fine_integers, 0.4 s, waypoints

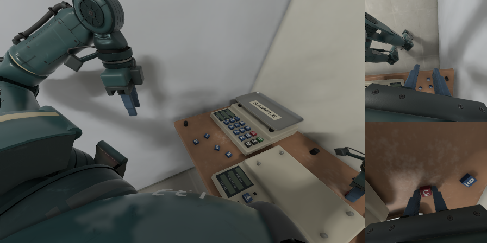R 532 -388 16, -11 -23 -97, 88 -48 1, 28. L 259 320 279, -1 -1 -100, 80 60 -2, 32. Base. Camera 98 45 499, 60 39 -70, 55 -84 0
53162,-38764,1648,25657,15282,-3260,2823,25932,32006,27940,-14001,-28066,231,3166,0,0,0

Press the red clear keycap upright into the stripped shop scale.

53162,-38774,1994,25660,15280,-3257,990,25933,32007,27939,-14000,-28066,231,3166,-25,-2,-1
